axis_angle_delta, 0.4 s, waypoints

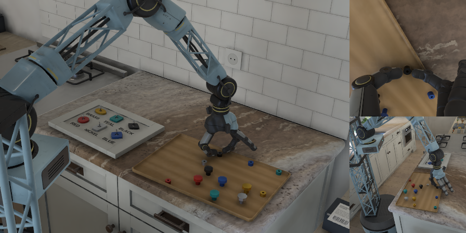R 682 -449 931, 3 -5 -100, 61 -79 5, 20, tips 0 -24 157, 30 123 158, 0 19 159, -30 123 158. Camera -863 -718 1913, 85 25 -47, 29 -96 2

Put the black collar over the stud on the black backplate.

position: 0.0 0.0 0.0; gripper: 1.1; thumb: 0.0 0.6 0.0; index: 0.0 0.2 -0.1; middle: 0.0 -0.4 0.1; ring: 0.0 0.2 -0.1
